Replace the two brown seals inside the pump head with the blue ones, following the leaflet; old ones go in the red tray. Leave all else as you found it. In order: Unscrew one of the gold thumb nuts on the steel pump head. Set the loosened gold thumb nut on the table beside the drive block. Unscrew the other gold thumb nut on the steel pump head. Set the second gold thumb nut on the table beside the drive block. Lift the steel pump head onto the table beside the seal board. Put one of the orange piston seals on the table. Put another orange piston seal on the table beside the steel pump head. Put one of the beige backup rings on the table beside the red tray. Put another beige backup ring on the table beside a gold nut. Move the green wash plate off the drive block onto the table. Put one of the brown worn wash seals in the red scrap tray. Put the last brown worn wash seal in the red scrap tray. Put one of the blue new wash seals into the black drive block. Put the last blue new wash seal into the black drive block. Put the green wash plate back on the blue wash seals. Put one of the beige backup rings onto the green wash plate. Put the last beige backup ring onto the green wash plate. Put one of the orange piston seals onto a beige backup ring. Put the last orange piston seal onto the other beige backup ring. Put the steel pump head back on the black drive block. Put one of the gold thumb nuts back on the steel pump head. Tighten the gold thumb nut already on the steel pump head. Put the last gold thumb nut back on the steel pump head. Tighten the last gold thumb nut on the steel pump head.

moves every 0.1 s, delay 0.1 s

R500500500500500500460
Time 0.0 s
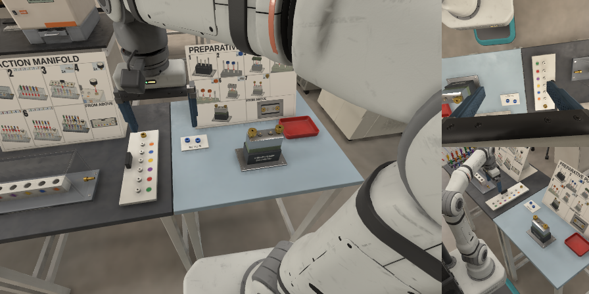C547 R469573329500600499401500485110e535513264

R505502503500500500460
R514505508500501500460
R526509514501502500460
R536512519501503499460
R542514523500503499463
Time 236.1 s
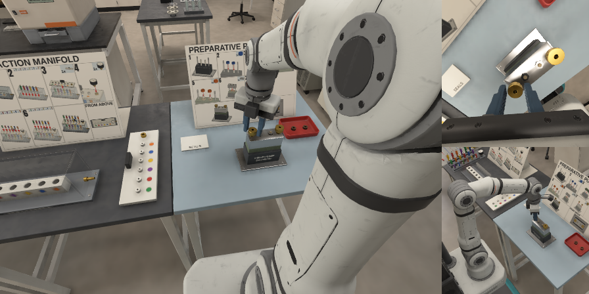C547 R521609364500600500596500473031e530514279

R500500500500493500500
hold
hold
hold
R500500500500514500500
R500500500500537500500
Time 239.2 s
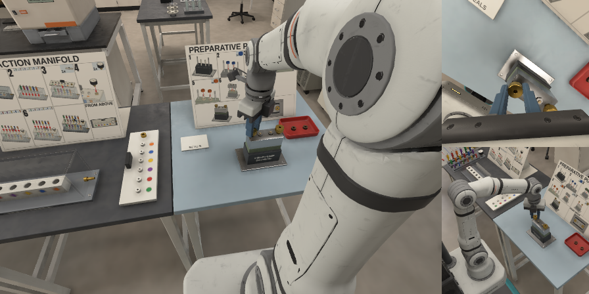C547 R521610364500600500578501562024e530514279

R500500500500525499500
R500500500500507499500
hold
hold
R500500500500500500510
R500500500500500500506
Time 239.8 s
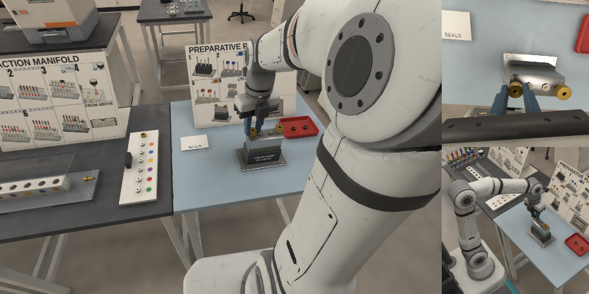C547 R521610364500600499594500533024e530514279

hold
hold
hold
hold
R500500500500487500500
R500500500500463500500
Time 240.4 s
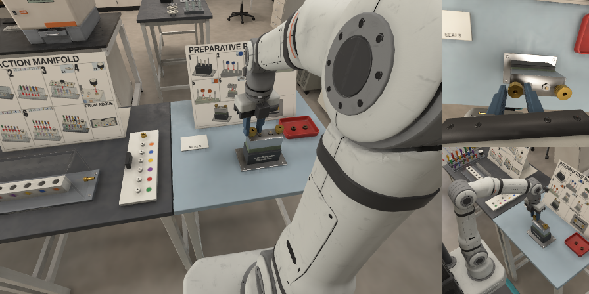C547 R521610364500600499592500539030e530514279

R500499500500445500500
R500499500500439500500
R500500500500438500500
R500500500499438500500
R501500500499438500500
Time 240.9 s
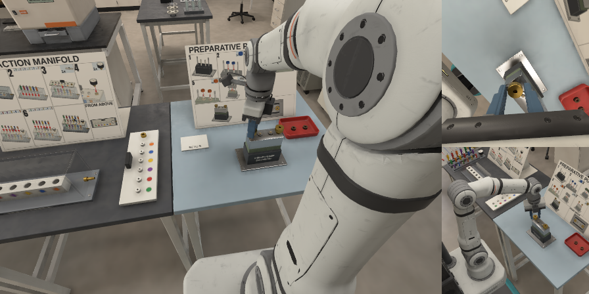C547 R521610364500600500512500599030e530514279

R501500500500438500500
R500500499500438500500
R500499500499438500500
R500500500499438500500
R500500500499438500500
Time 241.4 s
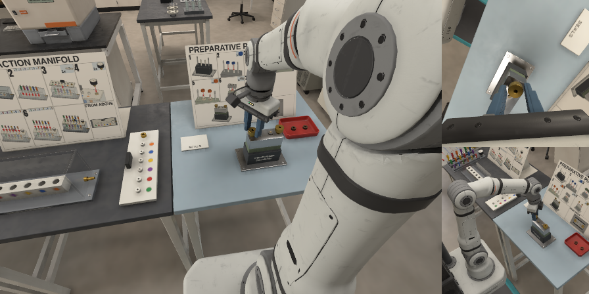C547 R521610364500600500416500554030e530514279

R500500499500438500500
R500500500500438500500
R500500500500438500500
R500500500500437500500
R500500500500437499500
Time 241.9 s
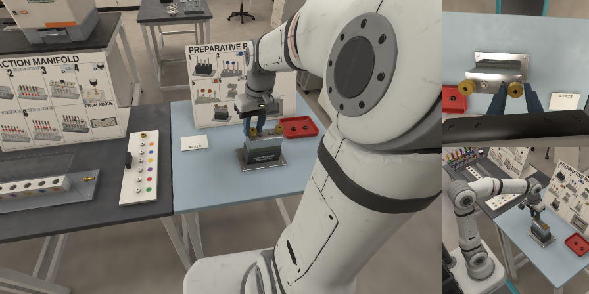C547 R521610364500600500414500448030e530514279

R500500500499438499500
R500500500499438500500
R500500500499438500500
R500499500500438500500
R500499500500438500500
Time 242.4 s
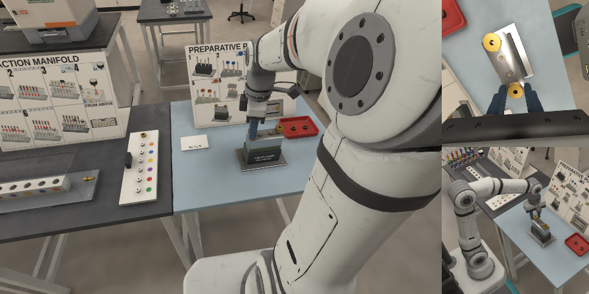C547 R521610364500600500509500400030e530514279

R500500500500438500500
R500500500500438500500
R500500500500438500500
R500500500500438500500
R500500500499451500490
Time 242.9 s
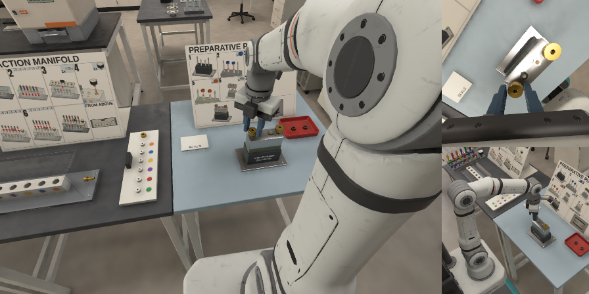C547 R521610364500600500593500464030e530514279

R500500500500475500500
R500500500500493500500
hold
hold
hold
R500499500500513500500
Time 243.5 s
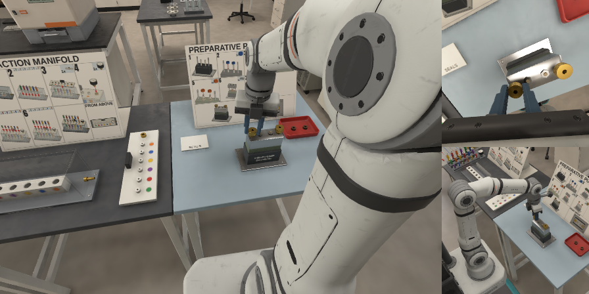C547 R521610364500600500599500485024e530514279

R500499500500537500500
R500499500500555500500
R500499500501561500500
R500500500501562500500
R500500500500562500500
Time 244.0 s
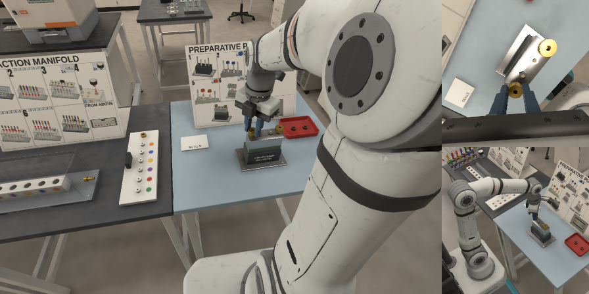C547 R521610364500600500560500420024e530514279

R500500500500562500500
R500499500501563500500
R500499500501563500500
R500500500501562500500
R500500500501562500500
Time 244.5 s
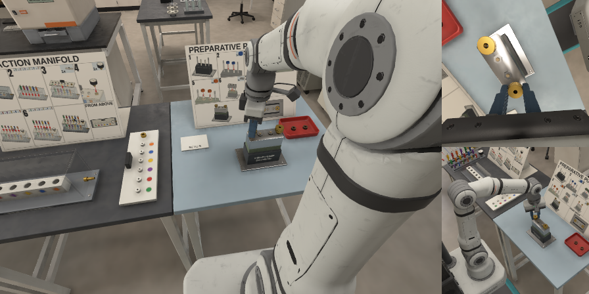C547 R521610364500600500454500411024e530514279

R500500500501562500500
R500500500501562500500
R500500500501562500500
R500500500501562500500
R500500500501562500500
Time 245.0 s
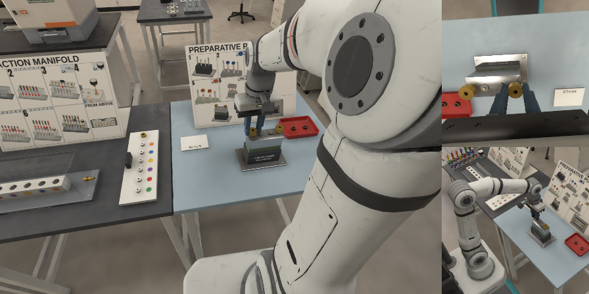C547 R521610364500600500400500501024e530514279

R500500500501562500500
R500500500501563500500
R500500500500563500500
R501500500500562500500
R501500500501562500500
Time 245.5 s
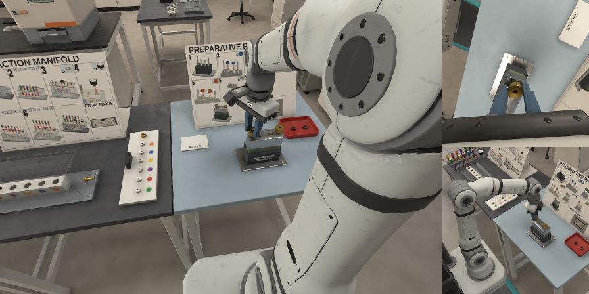C547 R521610364500600500458500591024e530514279

R501500500501562500500
R501500500501562500500
R501500500501562500500
R501500500501562500500
R501500500501562500500
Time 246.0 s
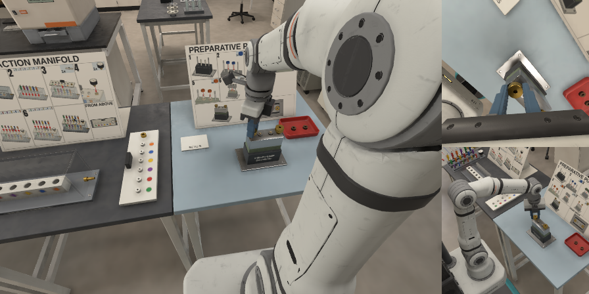C547 R521610364500600500562500578024e530514279

R501500500501549500500
R500500500500526500500
hold
hold
hold
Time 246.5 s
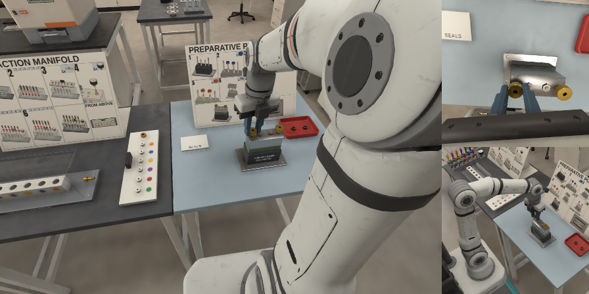C547 R521610364500600500594500533024e530514279

R500500500500500500510
R500500500500500500506
hold
hold
R500499500500486500500
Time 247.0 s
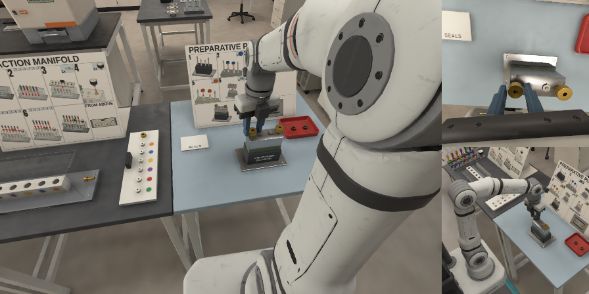C547 R521610364500600500594500533030e530514279

R500499500500463500500
R500500500500445500500
R500500500500439500500
R500500500500438499500
R500500500500438499500
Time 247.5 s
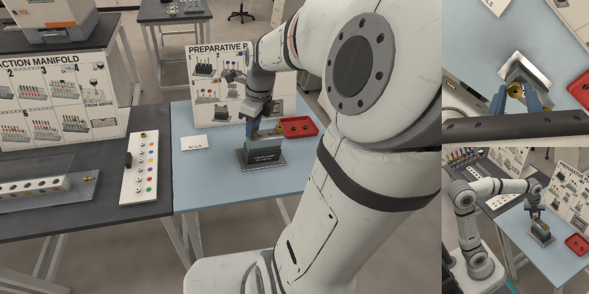C547 R521610364500600500533500594030e530514279

R500500499499438500500
R501500500499438500500
R501500500499438500500
R500500500499438500500
R500499500499438500500
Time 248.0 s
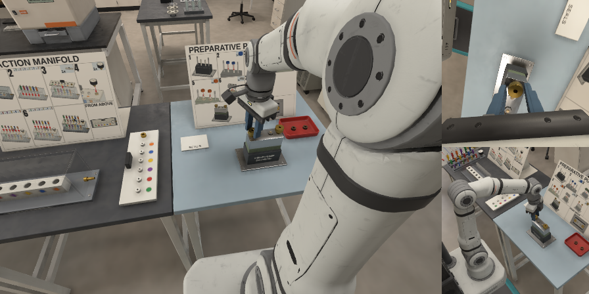C547 R521610364500600500430500572030e530514279

R500499500500437500500
R500500500500438500500
R500500500500438500500
R500500500499438500500
R500500500499438500500
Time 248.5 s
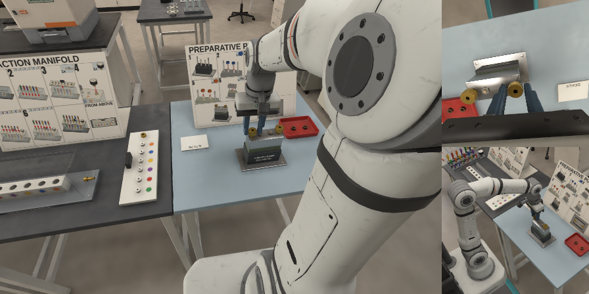C547 R521610364500600500405500469030e530514279

R500500500500438500500
R500500500500438500500
R500499499500438500500
R500500500500438499500
R500500500500438499500
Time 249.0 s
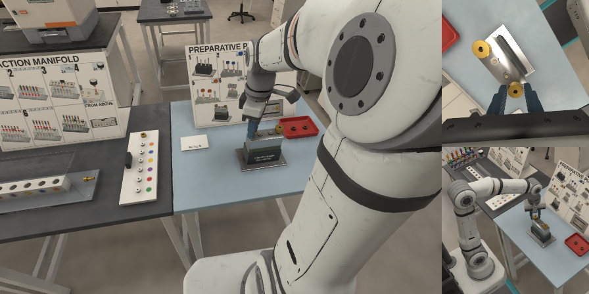C547 R521610364500600500486500401030e530514279

R500500500499437500500
R500500500499437500500
R500500500500438500500
R500499500500438500500
R500499500500438500500
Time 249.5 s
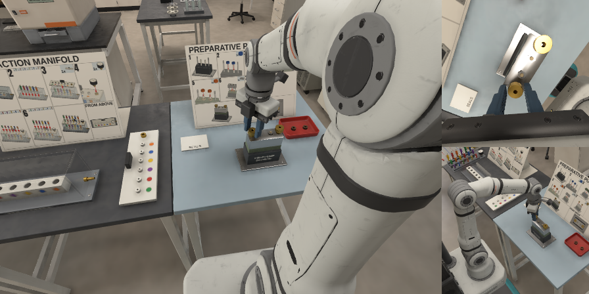C547 R521610364500600500583500444030e530514279

R500500500500451500490
R500500500500475500500
R500500500
hold
hold
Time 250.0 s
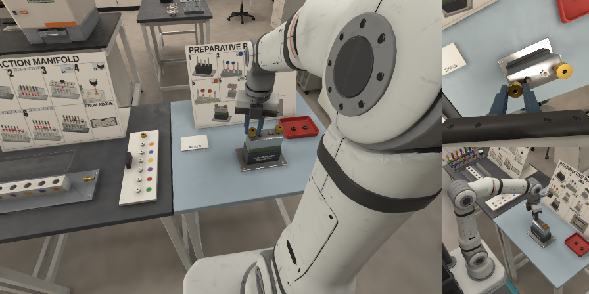C547 R521610364500600500599500485024e530514279

hold
R500500500500513500500
R500500500500537500500
R500500500500555500500
R500500500500561500500
R500500500501562500500
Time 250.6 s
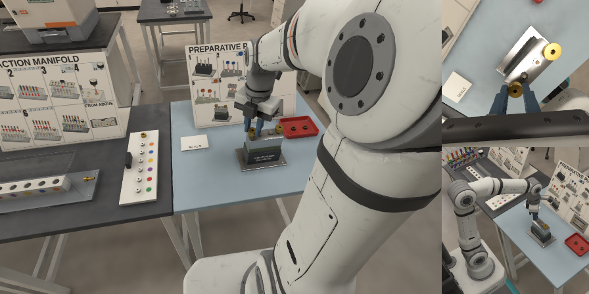C547 R521610364500600500569500427024e530514279

R500500500501562500500
R500500500501562500500
R500500500500562500500
R500500500500563500500
R500500500501563500500
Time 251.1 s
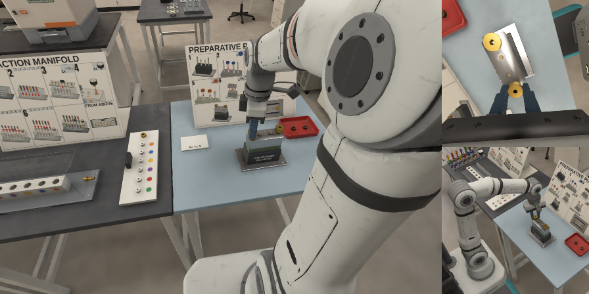C547 R521610364500600500465500406024e530514279

R500500500501562500500
R500500500501562500500
R500500500501562500500
R500500500501562500500
R500500500501562500500
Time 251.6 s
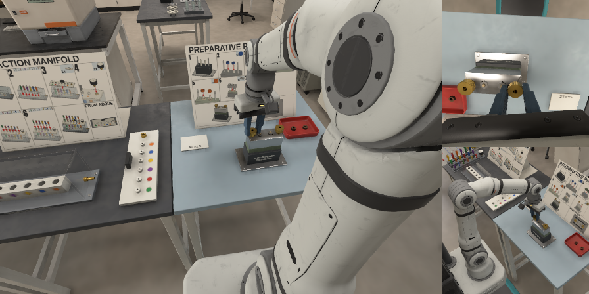C547 R521610364500600499400500490024e530514279

R500500500501562500500
R500500500501562500500
R500500500501562500500
R500500500500563500500
R500500500500563500500
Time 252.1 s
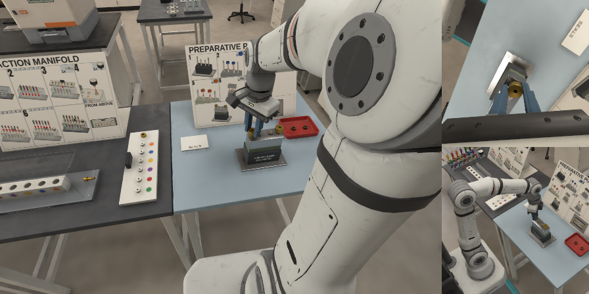C547 R521610364500600500448500585024e530514279

R500500500501562500500
R500500500501562500500
R500500500501562500500
R500500500501562500500
R500500500501562500500
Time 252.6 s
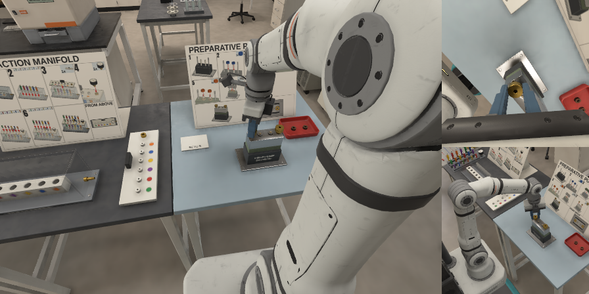C547 R521610364500600499553500585024e530514279

R500500500501562500500
R500500500501549500500
R500500500501525500500
hold
R500500500500501500500
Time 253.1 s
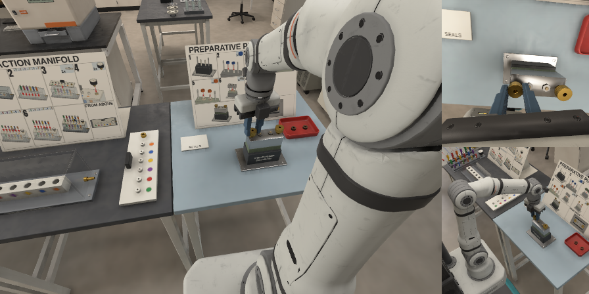C547 R521610364500600500594500534024e530514279

hold
hold
R500500500500500500510
R500500500500500500506
hold
hold
